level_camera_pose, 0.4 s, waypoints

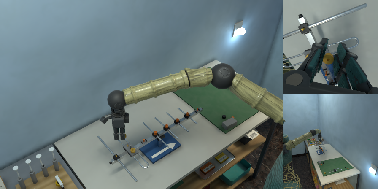R -114 1230 1084, 0 100 0, -1 0 100, 23. Base. Camera 2231, 0 67 75, 100 0 0
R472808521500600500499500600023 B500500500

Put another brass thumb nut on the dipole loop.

R474812519500600500499500600000
